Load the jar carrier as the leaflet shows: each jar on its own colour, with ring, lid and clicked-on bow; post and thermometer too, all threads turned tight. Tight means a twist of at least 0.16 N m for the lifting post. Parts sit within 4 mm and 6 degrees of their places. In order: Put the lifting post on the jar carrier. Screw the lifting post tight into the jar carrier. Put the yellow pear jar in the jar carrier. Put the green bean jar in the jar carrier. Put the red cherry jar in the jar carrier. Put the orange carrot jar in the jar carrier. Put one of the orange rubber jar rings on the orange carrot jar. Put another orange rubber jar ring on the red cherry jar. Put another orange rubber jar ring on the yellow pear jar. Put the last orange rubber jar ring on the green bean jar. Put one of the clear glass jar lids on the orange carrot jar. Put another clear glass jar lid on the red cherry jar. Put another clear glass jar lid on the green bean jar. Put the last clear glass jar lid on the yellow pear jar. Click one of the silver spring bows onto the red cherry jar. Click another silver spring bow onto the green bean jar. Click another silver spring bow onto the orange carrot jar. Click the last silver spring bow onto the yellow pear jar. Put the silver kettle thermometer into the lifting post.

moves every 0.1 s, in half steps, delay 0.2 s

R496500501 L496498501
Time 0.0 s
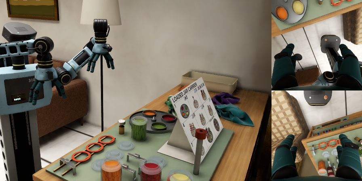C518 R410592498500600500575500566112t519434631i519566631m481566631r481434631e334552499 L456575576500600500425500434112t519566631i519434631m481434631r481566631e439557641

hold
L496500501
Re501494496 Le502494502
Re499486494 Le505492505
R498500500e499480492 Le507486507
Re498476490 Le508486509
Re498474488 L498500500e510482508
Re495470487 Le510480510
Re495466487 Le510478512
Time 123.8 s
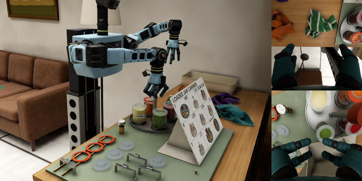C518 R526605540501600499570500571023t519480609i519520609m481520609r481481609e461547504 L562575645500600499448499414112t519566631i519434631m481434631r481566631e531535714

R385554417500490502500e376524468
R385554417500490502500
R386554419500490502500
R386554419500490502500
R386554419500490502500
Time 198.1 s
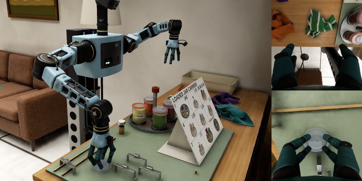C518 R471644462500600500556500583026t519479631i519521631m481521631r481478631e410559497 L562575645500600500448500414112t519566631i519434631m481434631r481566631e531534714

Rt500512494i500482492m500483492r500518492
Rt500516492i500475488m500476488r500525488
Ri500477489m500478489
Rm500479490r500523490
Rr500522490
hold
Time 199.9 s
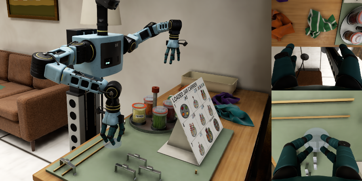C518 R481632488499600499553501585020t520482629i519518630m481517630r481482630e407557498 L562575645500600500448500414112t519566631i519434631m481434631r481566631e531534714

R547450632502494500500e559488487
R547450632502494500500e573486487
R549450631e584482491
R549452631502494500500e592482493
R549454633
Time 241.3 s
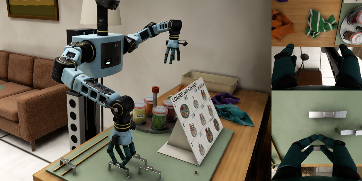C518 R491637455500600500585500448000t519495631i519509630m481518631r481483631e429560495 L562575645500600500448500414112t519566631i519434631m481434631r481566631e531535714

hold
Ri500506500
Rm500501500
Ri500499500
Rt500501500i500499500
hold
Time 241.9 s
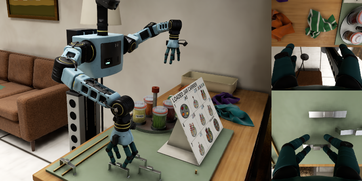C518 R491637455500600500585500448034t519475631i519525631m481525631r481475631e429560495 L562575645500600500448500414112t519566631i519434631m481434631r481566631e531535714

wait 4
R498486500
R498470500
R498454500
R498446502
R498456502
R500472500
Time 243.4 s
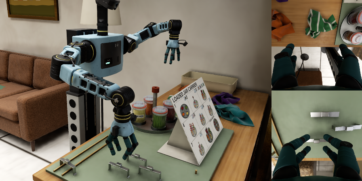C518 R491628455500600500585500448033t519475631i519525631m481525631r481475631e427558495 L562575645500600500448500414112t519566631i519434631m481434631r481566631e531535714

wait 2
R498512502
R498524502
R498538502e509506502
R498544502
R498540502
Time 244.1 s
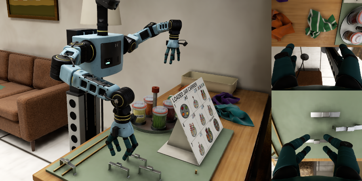C518 R491630455500600500585500448033t519475631i519525631m481525631r481475631e428558495 L562575645500600500448500414112t519566631i519434631m481434631r481566631e531535714

R498532502
R498518502
R498508500
hold
Rt500505500i500495500m500495500r500504500
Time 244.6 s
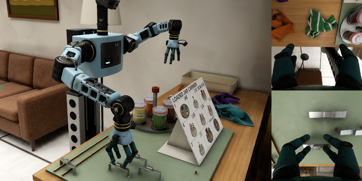C518 R491637455500600500585500448033t519475631i519525631m481525631r481475631e429560495 L562575645500600500448500414112t519566631i519434631m481434631r481566631e531534714

hold
Rt500506500i500495500m500495500r500504500
Rt500506500i500495500m500495500r500504500
Rt500506500i500495500m500495500r500504500
Rt500506500i500495500m500495500r500504500
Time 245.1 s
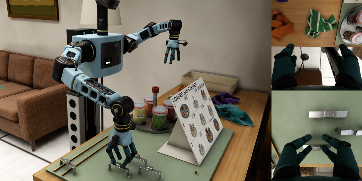C518 R491638455500600500585500448024t519480631i519521631m481521631r481478631e429560495 L562575645500600500448500414112t519566631i519434631m481434631r481566631e531534714

Rt500506500i500495500m500495500r500504500
Rt500506500i500495500m500501500r500499500
Rt500506500i500495500m500501500r500499500
R498500502t500506500i500495500
Ri500495500
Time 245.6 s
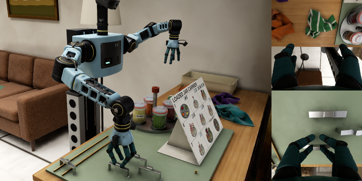C518 R491638455500600500585500448008t519490631i519514631m481517631r481481631e429560495 L562575645500600500448500414112t519566631i519434631m481434631r481566631e531534714

Ri500495500
Ri500495500
Rt500508496i500489495m500488496r500511496
Rt500511494i500485492m500483494r500517494
Rt500505498i500496497m500494498r500505499
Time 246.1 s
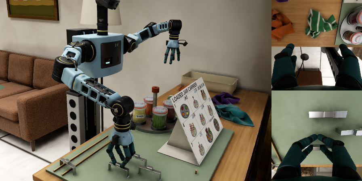C518 R491638455500600500585500448000t519494632i519508632m481518631r481480631e429560495 L562575645500600500448500414112t519566631i519434631m481434631r481566631e531534714

Rt500503499m500496499r500504499
Rt500502499i500497498
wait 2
R498486502
R498474502
R500466500
R498468500500500498500
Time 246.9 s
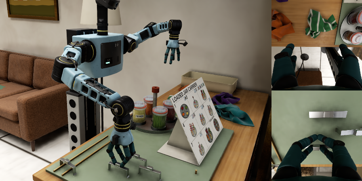C518 R491637455500600500585500448000t519496631i519509631m481516631r481482631e429560495 L562575645500600500448500414112t519566631i519434631m481434631r481566631e531534714

R500486500
R498502500t500502499
R498510500
Ri500497498
R500502502
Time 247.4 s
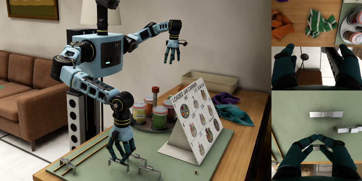C518 R491634455501600500585499448000t519496631i519508631m481516631r481482631e428559495 L562575645500600500448500414112t519566631i519434631m481434631r481566631e531534714

hold
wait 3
R498504502
R498510502500500502500
R498514502
R498514500
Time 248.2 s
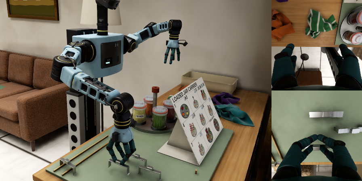C518 R491635455501600500585499448000t519496631i519509630m481516631r481482631e428559495 L562575645500600500448500414112t519566631i519434631m481434631r481566631e531534714

R498510500
hold
hold
hold
Rr500504499
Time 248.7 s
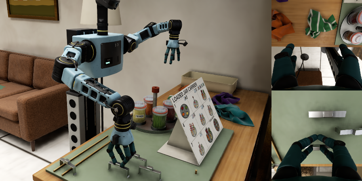C518 R491637455500600500585500448000t519496631i519509630m481516631r481482631e430560495 L562575645500600500448500414112t519566631i519434631m481434631r481566631e531534714

Rt500496500i500501500m500499499r500502499
Rt500486501i500511501m500504500r500497500
Rt500480501i500516501m500508500r500494500
Rt500483500i500515500m500508500r500493500
Ri500509500r500495500
Rr500498500
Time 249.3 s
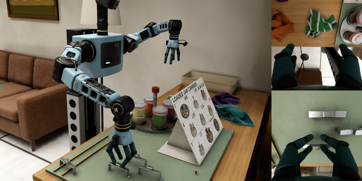C518 R491637455500600500585500448023t519480632i519519631m481521631r481478631e430560495 L562575645500600500448500414112t519566631i519434631m481434631r481566631e531534714

Rt500499500i500501500m500501500
hold
Rt500501500
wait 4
R498484502
R498470502
R498452502
R498446502
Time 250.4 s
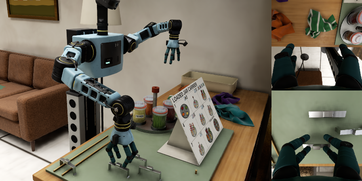C518 R491636455500600500585500448034t519475631i519525631m481525631r481475631e429560495 L562575645500600500448500414112t519566631i519434631m481434631r481566631e531534714

R498456502
hold
hold
hold
hold
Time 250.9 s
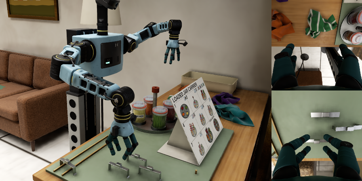C518 R491628455500600500585500448034t519475631i519525631m481525631r481475631e427558495 L562575645500600500448500414112t519566631i519434631m481434631r481566631e531534714

hold
hold
R498498502500500498500
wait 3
R498510502500502500500
R498524502500504500500
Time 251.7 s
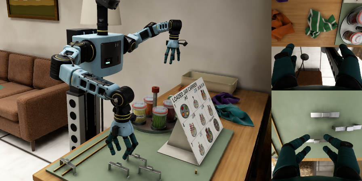C518 R491628455500600500585500448034t519475631i519525631m481525631r481475631e427558495 L562575645500600500448500414112t519566631i519434631m481434631r481566631e531534714

R498538502
R498544502e518508499
R498542502500502500500e514506501
R498532502e514508499
R498518502
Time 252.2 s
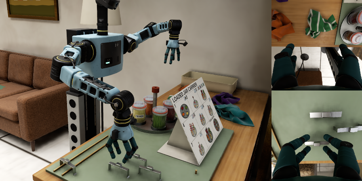C518 R491633455500600500585500447034t519475631i519525631m481525631r481475631e428559495 L562575645500600500448500414112t519566631i519434631m481434631r481566631e531534714

hold
hold
Rt500505500i500495500m500495500r500505500
hold
Rt500505500i500495500m500495500
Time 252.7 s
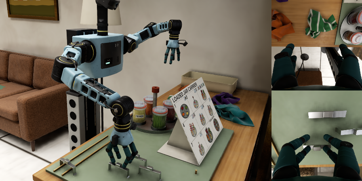C518 R491638455500600500584500446034t519475631i519525631m481525631r481475631e429560495 L562575645500600500448500414112t519566631i519434631m481434631r481566631e531535714

Rt500505500i500495500m500495500r500504500
Rt500505500i500495500m500495500r500504500
Rt500505500i500495500m500495500r500504500
Rt500505500i500495500m500495500r500504500
Rt500505500i500495500m500500499r500499500
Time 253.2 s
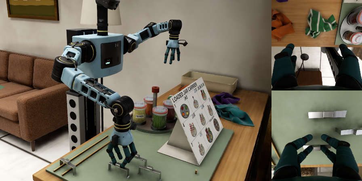C518 R491638455500600500584500446019t519483631i519518631m481518631r481481631e429560495 L562575645500600500448500414112t519566631i519434631m481434631r481566631e531535714

Rt500505500i500495500m500500499r500499500
Rt500505500i500495500
Rt500505500i500495500
Rt500505500i500495500
Rt500504500i500495500m500501500
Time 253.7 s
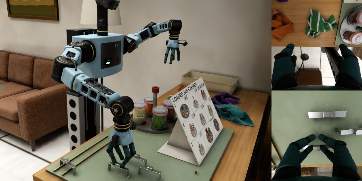C518 R491638455500600500584500446004t519491631i519511631m481518631r481481631e429560495 L562575645500600500448500414112t519566631i519434631m481434631r481566631e531535714

Rt500502499i500496499m500496499r500505499
Rt500511494i500483491m500482493r500519493
Rt500507496i500489494m500488496r500513496
Rt500503499i500496498m500495499r500505499
hold
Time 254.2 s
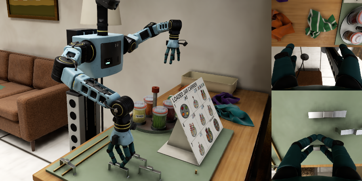C518 R491638455500600500584500446000t519495631i519507631m481517631r481483631e429560495 L562575645500600500448500414112t519566631i519434631m481434631r481566631e531535714

Rt500502499
Rt500502499i500496498
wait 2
R498486500
R498474500
R500466500t500502499
R500470500
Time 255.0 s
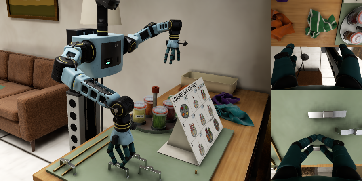C518 R491637455500600500584500446000t519495631i519507631m481517631r481483631e429560495 L562575645500600500448500414112t519566631i519434631m481434631r481566631e531535714

R500486500
R500502500
R498510500
hold
Ri500497498
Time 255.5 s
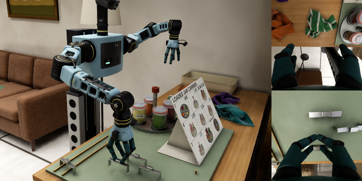C518 R491633455500600500584500446000t519494631i519507631m481517631r481482631e428559495 L562575645500600500448500414112t519566631i519434631m481434631r481566631e531535714

hold
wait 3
R500504502
R500510502498500500500
R500514502
R498514502
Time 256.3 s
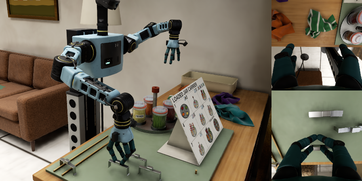C518 R491635455500600500584500446000t519495630i519508630m481517631r481482631e429559495 L562575645500600500448500414112t519566631i519434631m481434631r481566631e531535714

R498510502
hold
hold
hold
R498498500t500501499
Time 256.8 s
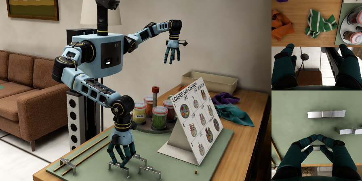C518 R491637455500600499584500446000t519495630i519508630m481517631r481482631e429560495 L562575645500600500448500414112t519566631i519434631m481434631r481566631e531535714

Rt500496500i500502500m500498499r500502499
Rt500486501i500511501m500504500r500497500
Rt500481501i500518501m500507500r500493500
Rt500484500m500508500r500493499
Rm500505500r500495500
Rt500497500
Rr500499500
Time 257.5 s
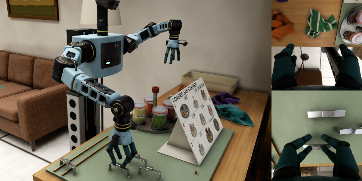C518 R491637455500600499584500446028t519477631i519522631m481523631r481477631e429560495 L562575645500600500448500414112t519566631i519434631m481434631r481566631e531535714

Rt500501500i500499500
Rt500501500i500499500
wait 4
R498484502
R498468502
R498452502
R498446502
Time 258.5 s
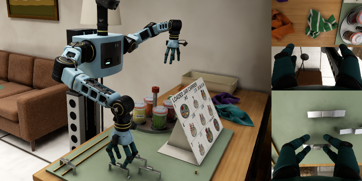C518 R491637455500600499584500446034t519475631i519525631m481525631r481475631e429560495 L562575645500600500448500414112t519566631i519434631m481434631r481566631e531535714

R498458502502500502500
hold
hold
hold
hold
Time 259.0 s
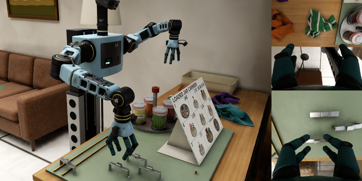C518 R491629455500600500584500446033t519475631i519525631m481525631r481475631e428558495 L562575645500600500448500414112t519566631i519434631m481434631r481566631e531535714

hold
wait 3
R498510500
R500522500500498498500
R500538500
R500544502
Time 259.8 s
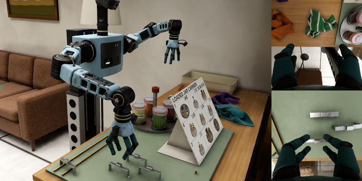C518 R491629455499600500584501446033t519475631i519525631m481525631r481475631e428558495 L562575645500600500448500414112t519566631i519434631m481434631r481566631e531535714

R498540502
R498532502
R498518500
hold
hold
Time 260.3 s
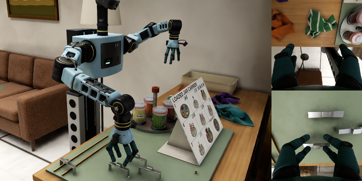C518 R491636455500600500585500447033t519475631i519525631m481525631r481475631e429560495 L562575645500600500448500414112t519566631i519434631m481434631r481566631e531535714

Rt500505500i500495500m500495500r500505500
hold
Rt500505500i500495500m500495500r500505500
Rt500505500i500495500m500495500r500505500
Rt500505500i500495500m500495500r500505500
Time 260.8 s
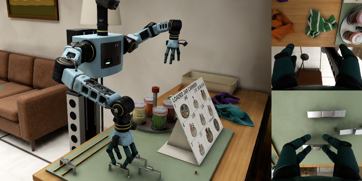C518 R491638455500600500585500447027t519479631i519522631m481522631r481478631e430561495 L562575645500600500448500414112t519566631i519434631m481434631r481566631e531535714

Rt500505500i500495500m500495500r500505500
Rt500505500i500495500m500499500r500501500
Rt500505500i500495500m500500499r500499500
Rt500505500i500495500
Rt500505500i500495500
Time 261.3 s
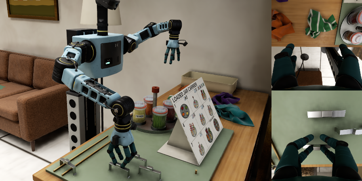C518 R491638455500600500585500447013t519486631i519515631m481518632r481482632e430561495 L562575645500600500448500414112t519566631i519434631m481434631r481566631e531535714

Rt500505500i500495500r500501500
Rt500505500i500495500m500501501
Rt500502500m500500501
Rt500506496i500489494m500489496r500513495
Rt500518490i500473484m500471487r500530486
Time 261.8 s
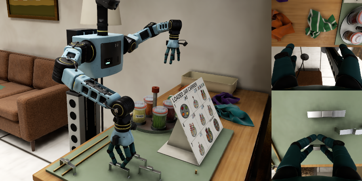C518 R491638455500600500585500447000t519493631i519508631m481519631r481481632e430561495 L562575645500600500448500414112t519566631i519434631m481434631r481566631e531535714

Rt500521488i500470480m500467483r500533482
Rt500514493i500479488m500477490r500523490
Rt500506497i500489494m500487495r500514495
Rt500499500i500498499m500496499r500505499
hold
Ri500498498
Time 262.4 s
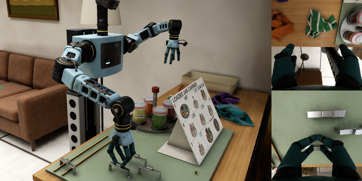C518 R491638455500600500585500447000t519495630i519506630m481517631r481484631e430561495 L562575645500600500448500414112t519566631i519434631m481434631r481566631e531535714

R498492502
R498480502e498486500
R498470502i500497499
R496466503
hold
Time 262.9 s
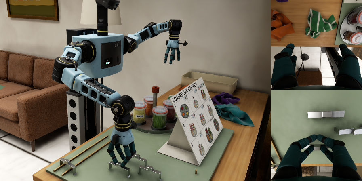C518 R491636455500600500585500447000t519494630i519507630m481518631r481483631e429560495 L562575645500600500448500414112t519566631i519434631m481434631r481566631e531535714

R496496503
R498508502t500502499
R498510502
R498504502498500500500
hold
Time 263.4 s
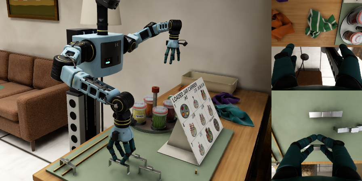C518 R491634455500600500585500447000t519494630i519507630m481518631r481483631e429559495 L562575645500600500448500414112t519566631i519434631m481434631r481566631e531534714

hold
hold
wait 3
R498506500
R498512500502500500500
R498516500
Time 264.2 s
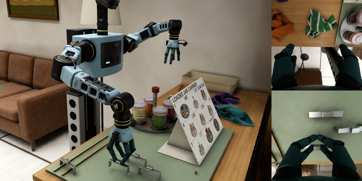C518 R491634455500600499585500447000t519494630i519507630m481518631r481483631e428559495 L562575645500600500448500414112t519566631i519434631m481434631r481566631e531534714

R500516500
hold
hold
R498500502
hold
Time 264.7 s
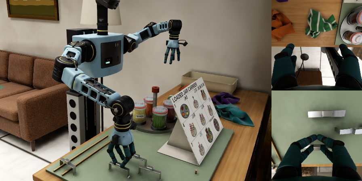C518 R491637455500600500585500447000t519494630i519507630m481518631r481483631e430560495 L562575645500600500448500414112t519566631i519434631m481434631r481566631e531534714

Ri500496499
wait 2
Ri500497498r500505498
Rt500495501i500504500m500498499r500501499
Rt500485501i500514501m500504500r500495500
Rt500481501i500519501m500507500r500492500
Rm500507500r500492500
Ri500509500r500495500
Rt500498500m500502500
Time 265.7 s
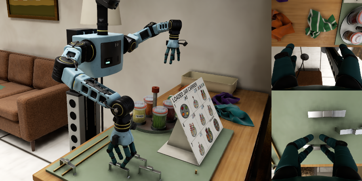C518 R491637455500600500585500447020t519481631i519517631m481521631r481480631e430560495 L562575645500600500448500414112t519566631i519434631m481434631r481566631e531534714

Ri500501500
Rt500501500i500499500
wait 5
R498484502
R498470502
R498452502
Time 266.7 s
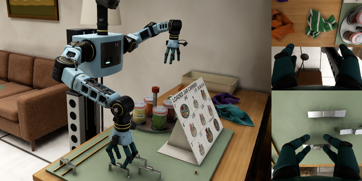C518 R491637455500600500585500447034t519475631i519525631m481525631r481475631e430560495 L562575645500600500448500414112t519566631i519434631m481434631r481566631e531534714

R498446500
R498456502
R498474502
hold
hold
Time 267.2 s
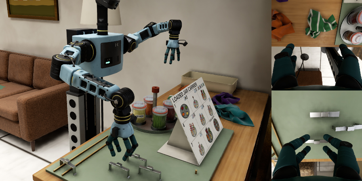C518 R491629455500600500585500447033t519475631i519525631m481525631r481475631e428558495 L562575645500600500448500414112t519566631i519434631m481434631r481566631e531534714

hold
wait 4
R500510500498500500500
R500522500
R500538500
R500544500
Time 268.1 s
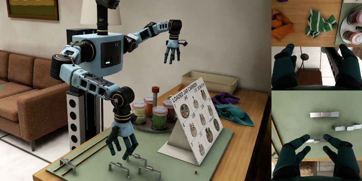C518 R491629455500600500585500447033t519475631i519525631m481525631r481475631e428557495 L562575645500600500448500414112t519566631i519434631m481434631r481566631e531534714

R500542502
R500532502
hold
hold
hold
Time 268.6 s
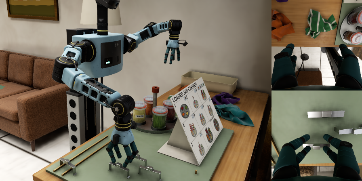C518 R491637455500600500585500447033t519475631i519525631m481525631r481475631e430560495 L562575645500600500448500414112t519566631i519434631m481434631r481566631e531534714

R498500502t500505500i500494500m500495500r500506500
hold
Rt500506500i500494500m500495500
Rt500506500i500494500m500495500r500506500
Rt500506500i500494500m500495500r500506500
Rt500506500i500494500m500495500r500506500
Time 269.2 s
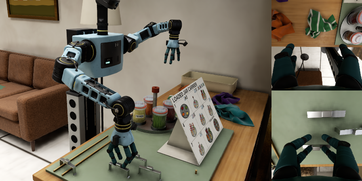C518 R491638455500600500585500447023t519480631i519520631m481521631r481479631e430561495 L562575645500600500448500414112t519566631i519434631m481434631r481566631e531534714

Rt500506500i500494500m500499500r500501500
Rt500506500i500494500
Rt500506500i500494500
Rt500506499i500494499
Rt500502499i500498499m500497499r500503499
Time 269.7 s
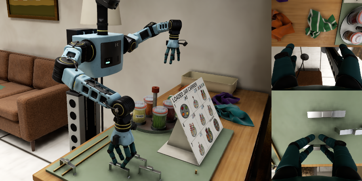C518 R491638455500600499585500447006t519489631i519511631m481518632r481482632e430561495 L562575645500600500448500414112t519566631i519434631m481434631r481566631e531534714

Rt500507496i500489494m500486495r500515495
Rt500516490i500475484m500471485r500529485
Rt500519488i500471480m500467481r500534481
Rt500512494i500480489m500476489r500524489
Rt500504498i500490495m500486495r500514494
Rt500498501i500500499m500495499r500505499
Rt500498500r500505498
hold
Rm500494498r500506498
